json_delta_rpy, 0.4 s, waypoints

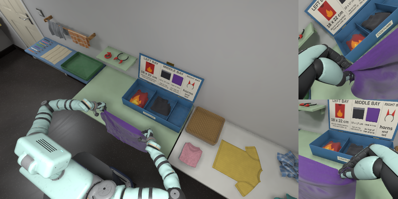R 438 -173 332, -4 67 -74, 100 0 -6, 0, tips 12 38 105, 19 41 105, 3 37 105. L 440 166 333, -5 -8 -100, -100 0 5, 0, tips 8 -41 102, 18 -42 104, 1 -45 105. Base. Camera 87 -422 1385, 48 28 -83, 51 -86 1

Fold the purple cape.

{"right": {"position": {"x": 35.8, "y": 0.1, "z": -4.9}, "rotation": {"roll": -0.1, "pitch": 1.4, "yaw": -0.4}, "thumb": {"thumb_x": 5.1, "thumb_y": 33.2, "thumb_z": -18.8}, "index": {"index_x": -4.1, "index_y": -22.6, "index_z": -12.9}, "middle": {"middle_x": 1.2, "middle_y": -10.1, "middle_z": -6.4}}, "left": {"position": {"x": 35.7, "y": -0.5, "z": -5.8}, "rotation": {"roll": 0.1, "pitch": 1.6, "yaw": 0.0}, "thumb": {"thumb_x": 8.2, "thumb_y": -23.0, "thumb_z": -13.3}, "index": {"index_x": -1.9, "index_y": 17.4, "index_z": -9.4}, "middle": {"middle_x": 2.3, "middle_y": 9.7, "middle_z": -5.5}}, "base": {"forward": 0.1, "left": 0.0, "turn_left": 0.0}}
